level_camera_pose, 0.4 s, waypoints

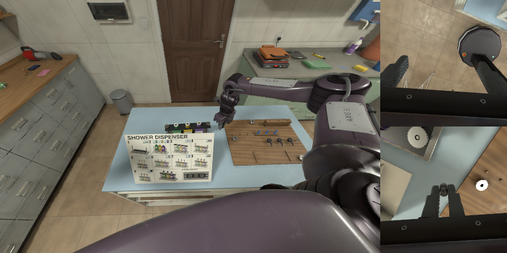R 182 586 455, 0 100 0, 81 0 58, 13. L -542 296 39, 0 100 0, 95 0 30, 110. Base. Head -17 52. Camera 754, 0 79 61, 100 0 0
R546647364500600500581500558013 L365574260500600500595500530110 B500500500 E500500

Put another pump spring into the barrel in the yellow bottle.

R512640370500600500582500557000 L364574260500600500595500530110 E501500
